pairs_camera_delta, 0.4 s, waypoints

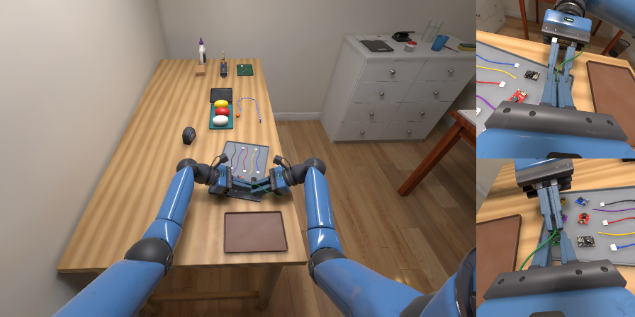R 62 114 845, -86 36 37, 0 -72 70, 21. L 32 102 837, 89 29 35, 3 72 -70, 6. Camera 708, 0 -70 -72

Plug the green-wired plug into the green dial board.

R: position x=+0 y=+0 z=+0 rotation rx=+0.1 ry=-0.1 rz=+0.0 grip=-21 | L: position x=+0 y=+8 z=+8 rotation rx=-0.1 ry=-0.4 rz=+0.4 grip=+2
